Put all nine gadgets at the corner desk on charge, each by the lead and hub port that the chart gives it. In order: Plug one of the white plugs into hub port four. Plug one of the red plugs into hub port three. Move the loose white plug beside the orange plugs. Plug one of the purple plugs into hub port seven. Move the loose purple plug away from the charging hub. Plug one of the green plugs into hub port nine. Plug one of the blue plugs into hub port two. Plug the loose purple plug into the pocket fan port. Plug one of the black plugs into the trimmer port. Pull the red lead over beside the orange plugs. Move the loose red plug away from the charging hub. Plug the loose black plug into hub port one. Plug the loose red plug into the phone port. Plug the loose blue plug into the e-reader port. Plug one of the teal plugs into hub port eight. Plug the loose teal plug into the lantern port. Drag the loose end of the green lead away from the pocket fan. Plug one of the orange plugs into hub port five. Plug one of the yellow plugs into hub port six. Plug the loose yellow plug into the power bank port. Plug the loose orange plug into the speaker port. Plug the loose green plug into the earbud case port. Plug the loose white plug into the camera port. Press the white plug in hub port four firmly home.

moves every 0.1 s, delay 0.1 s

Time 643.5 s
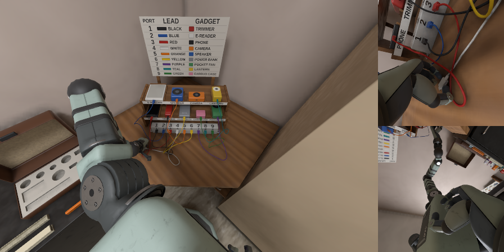C552 R527632241501409541406514532014t515521591i514558592m506536562r491534555e578627159 L432678347476597505479500402011t515477591i515444592m506463562r492466555e423564329 E539552

L501501498t500499499i500502500
Lt500495499i500505500
L500501499
Lt500496500i500504500
Li500504501
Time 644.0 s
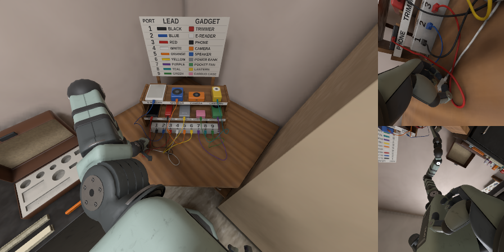C552 R527632241501409541406514532014t515521591i514558592m506536562r491534555e578627159 L433678347476597506479501402005t515473590i515448591m506463562r492466555e423564329 E539552

Li500504501
Lt500503500i500500501
Lt500499499i500503499m500500499r500500499
Lt501496498i501504498m500500497r500500497
hold
Lm500500497
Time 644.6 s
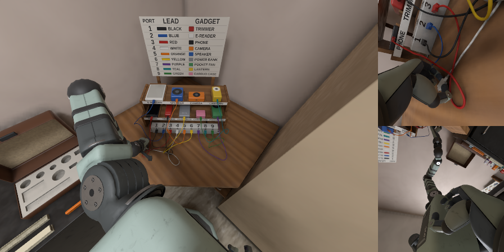C552 R527632241501409541406514532014t515521591i514558592m506536562r491534555e578627159 L433678347476597505479500402004t515473590i515450591m506463561r492466554e423564329 E539552

Lt500497499m500500497r500500498
Lr500500498
L498500497500501500500t500495498i500505498m500500497r500500498
L487495492500504500500t501490496i502509496r500499498
L475490485500509500500t502485492i503514492
L474488479500516499500t501487493i502513493m500499498r500499498
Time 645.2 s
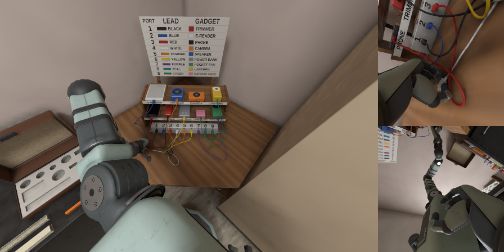C552 R527632240501409541406514532014t515521591i514558592m506536562r491534555e578627159 L430678345477597506477500403003t515472590i515451591m506463556r492466550e423564329 E539552

L480489475501522499500t501488494i501511494
L489491473501525500500t502487493i502513493r500499498
L497493473501526500500t501488494i500511493m500500499
L508494475501526499500t501489495i502511494m500500499e488505492
L516493477501526499500t500493497i501507496r500499499e491501493
